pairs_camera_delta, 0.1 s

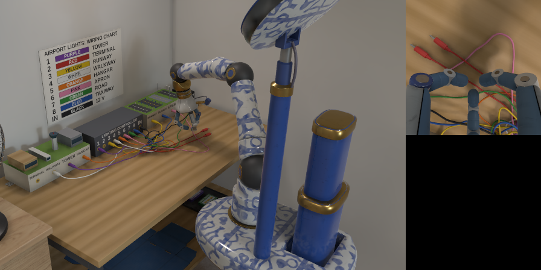R -46 -25 1985, 18 88 44, -61 45 -65, 20, tips 0 -18 132, 16 9 133, -16 9 133. Base. Camera 960, 4 -89 -46

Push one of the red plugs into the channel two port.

position x=+20 y=+4 z=+20 rotation rx=+2.3 ry=-18.9 rz=-12.2 grip=-1 index index_x=+1 index_y=+0 index_z=+1 middle middle_x=+0 middle_y=+0 middle_z=+0 | base forward=+0 left=+0 turn_left=+0.0
